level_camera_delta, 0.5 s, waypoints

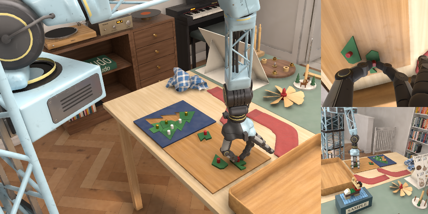R 221 816 935, 6 100 1, 96 -6 26, 6, tips 0 -17 175, 30 118 162, 0 13 178, -30 118 163. Camera 861, -5 52 85, 100 9 0

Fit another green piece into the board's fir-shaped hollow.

R495469509499493501494t500526487i500485510m500461476r500488508
